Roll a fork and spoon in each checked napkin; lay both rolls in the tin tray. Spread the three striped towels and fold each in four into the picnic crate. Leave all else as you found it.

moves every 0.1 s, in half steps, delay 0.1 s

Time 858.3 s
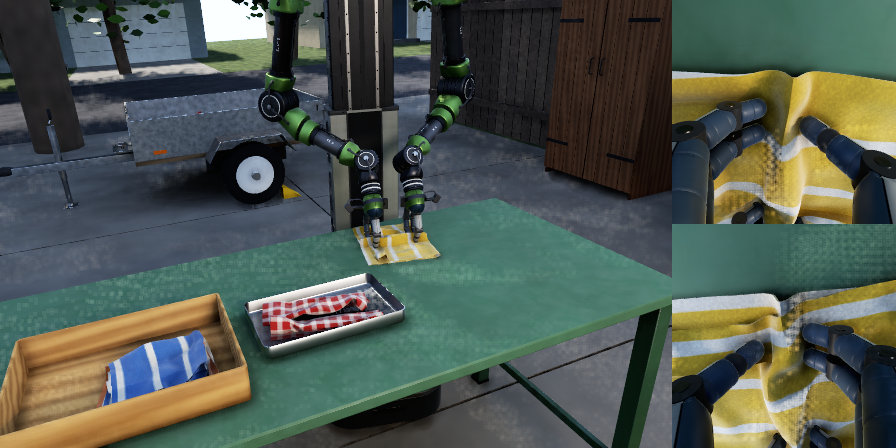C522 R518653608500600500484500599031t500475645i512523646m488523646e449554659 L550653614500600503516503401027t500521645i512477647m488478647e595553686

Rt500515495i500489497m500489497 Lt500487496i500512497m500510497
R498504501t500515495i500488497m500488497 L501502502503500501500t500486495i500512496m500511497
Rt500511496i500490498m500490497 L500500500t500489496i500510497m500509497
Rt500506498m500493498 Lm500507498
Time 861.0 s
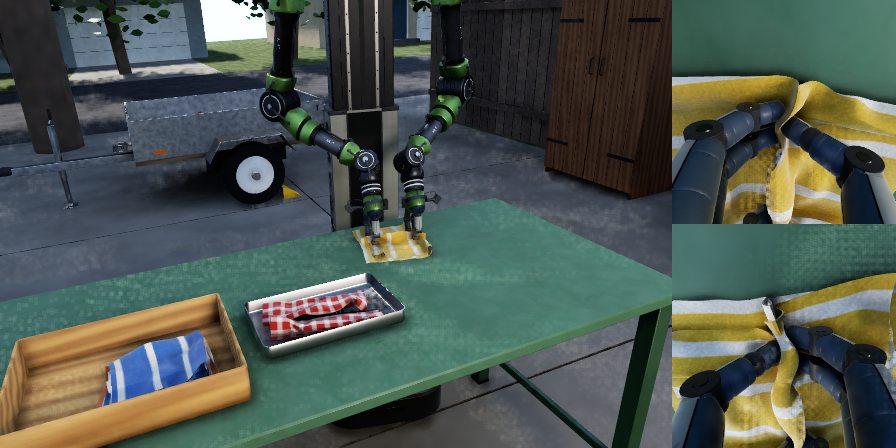C522 R518654608500600504484496599000t500492642i512509645m488509645e450554659 L550654614499600506516506402000t500506642i512492645m488491645e594553686

L501500502
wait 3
R498498501 L501498502
R498496501 L501496502
R498490501 L501490502
R501484502 L500484500
R501474502m500491497 L500474500
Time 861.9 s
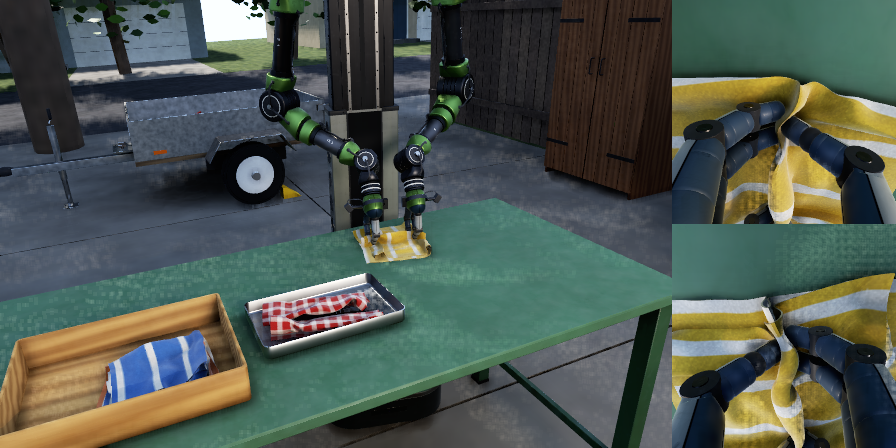C522 R518653608500600504484496599000t500492642i512508645m488509645e450554660 L551653615499600507516507402000t500506642i512492645m488491645e595553687

R501464502 L500464500
R501454502 L498454501m500508497
R502446499t500509496 L498446501
R502442499 L497444499i500508497
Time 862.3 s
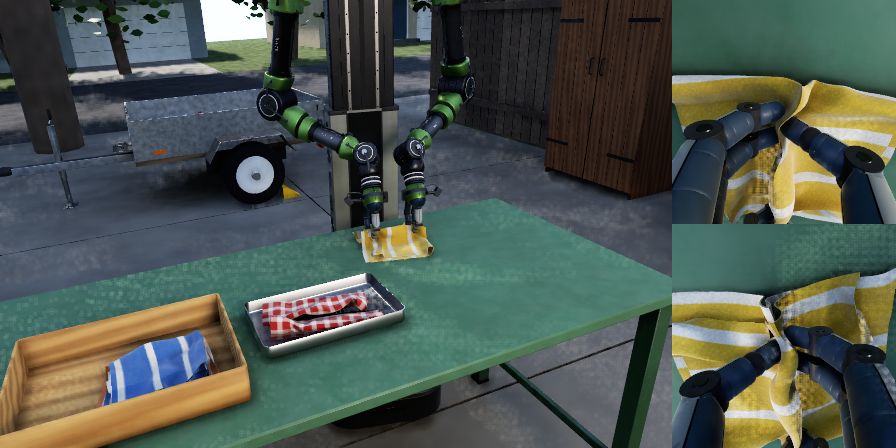C522 R518647609499600504484496599000t500492642i512508644m488508645e447554661 L551647614499600506516506401000t500505642i512492645m488492645e596552689

R501442497 L499444496
R501446496 L501446496
R501452496 L501452496m500508497
R501468496 L501466496
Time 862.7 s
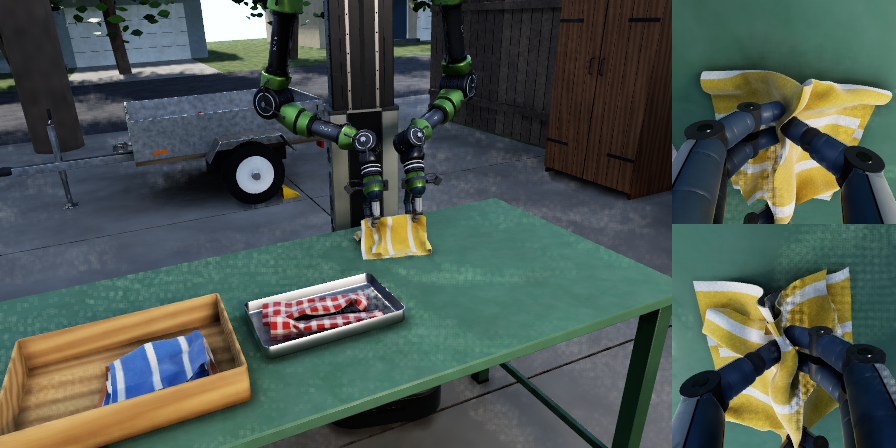C522 R518637608500600504484496599000t500492642i512508644m488508645e445553662 L550638614499600506516506402000t500506642i512492645m488492645e598551691

hold
hold
hold
hold
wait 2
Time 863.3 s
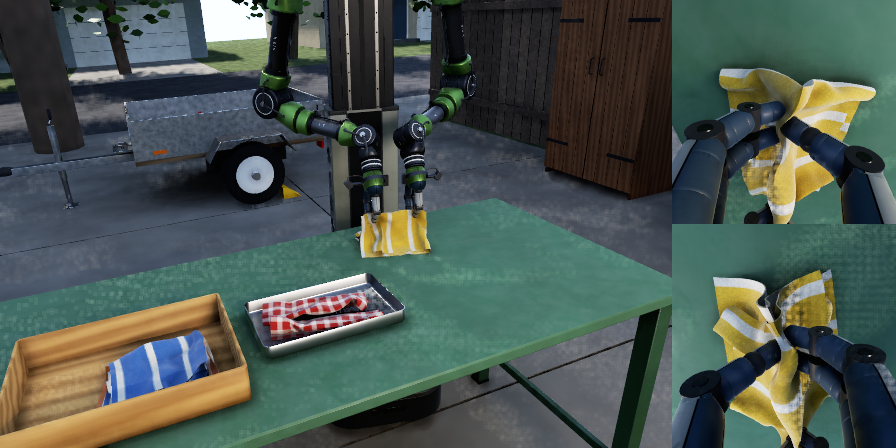C522 R518635607500600504484496599000t500492642i512508644m488508645e444553663 L550635613499600507516507402000t500506642i512492645m488492645e598551692

R498482501 L500482500
R497462499 L499464498
R499440496 L499440496
R497428492 L497428492
R496422489 L496424489
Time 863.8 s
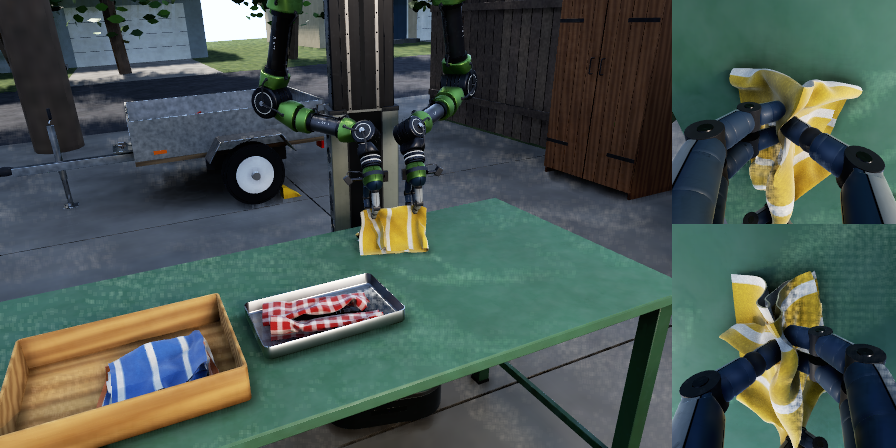C522 R518630607500600504484496599000t500492642i512508644m488508645e443552664 L550630613499600506516506401000t500506642i512492645m488492645e599551693

R495424487 L497424484
R495426480 L497428480
R496430476 L495430474
R495432468 L496432465
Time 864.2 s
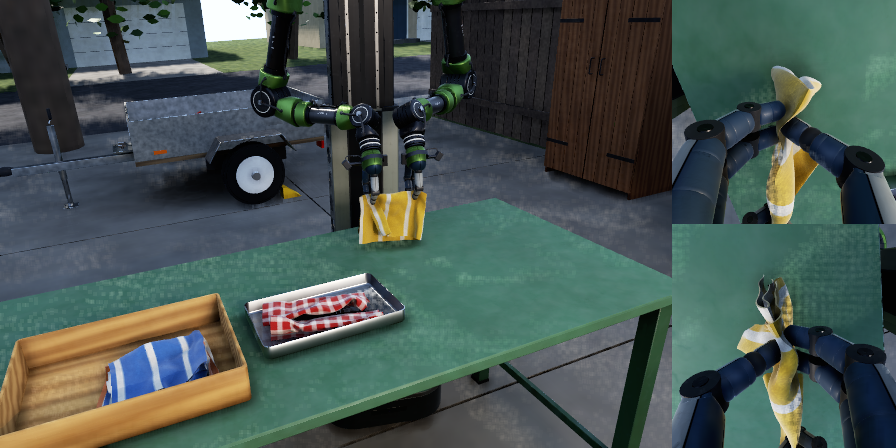C522 R518617605500600504484496599000t500492642i512508644m488508645e442552666 L550617611499600506516506401000t500506642i512492645m488492645e598551693

R495436462 L496434459
R496438453 L495436451
R495440444 L495440444
R495442438 L494442436
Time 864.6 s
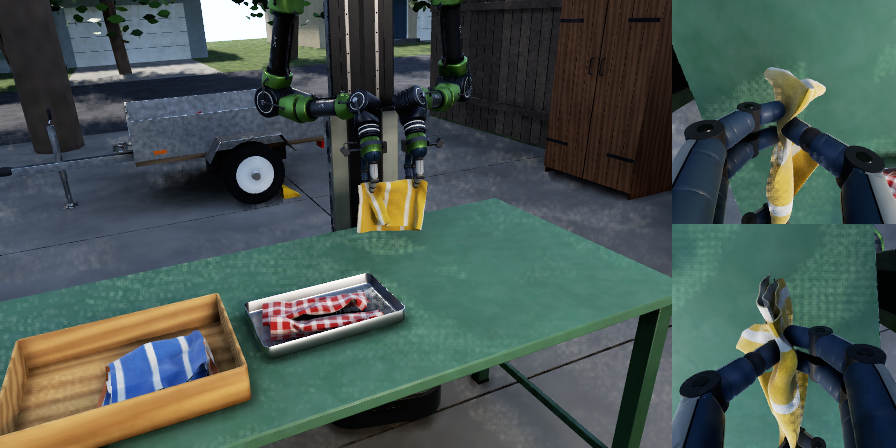C522 R517606599500600504484496599000t500492642i512508644m488508645e446552667 L549606604499600506516506401000t500506642i512492645m488492645e594553690

R494446434 L495446432
R494454436 L494454436
R495462444 L495462444
R497476463 L498476465
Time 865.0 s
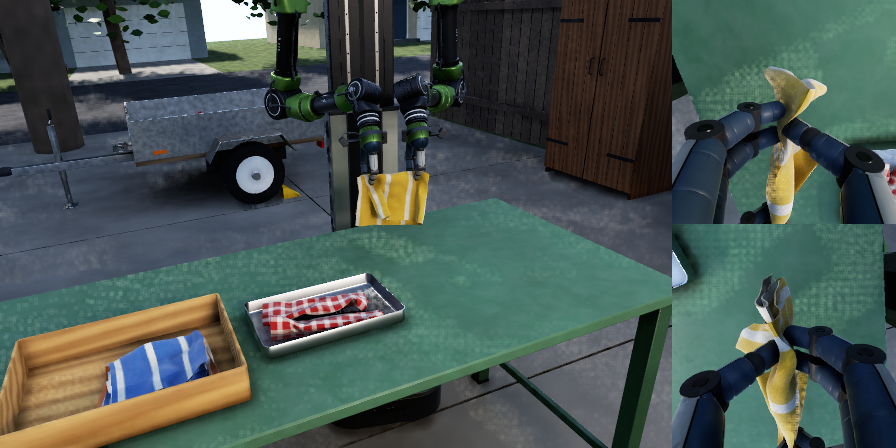C522 R516598588500600504484496599000t500492642i512508644m488508645e454554664 L548598593499600507516507401000t500506642i512492645m488492645e587555682

hold
L499496498
hold
R499498504 L499498503
